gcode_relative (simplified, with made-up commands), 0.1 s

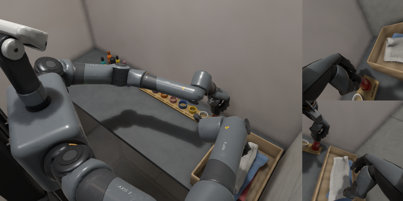R 567 -259 207, -1 -2 -100, 99 -11 -1, 58, tips 17 9 124, 27 84 125, 6 84 125, -16 84 121. L 722 -33 126, 0 1 -100, -99 16 1, 27, tips 17 -24 124, 25 -67 125, 6 -68 125, -14 -61 121. Base. Camera 150 -534 933, 29 63 -72, 89 -46 -4

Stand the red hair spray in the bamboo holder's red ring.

T1 G91 G1 X0.0 Y0.0 Z0.0 A0.0 B0.0 C0.0 S58.0
T2 G91 G1 X0.0 Y0.0 Z0.0 A0.0 B0.0 C0.0 S29.8
T2 M100 (thumb) -0.2 1.1 0.2
T2 M100 (index) 0.0 -1.5 0.1
T2 M100 (middle) 0.0 -1.5 0.0
T2 M100 (ring) 0.2 -1.4 0.0
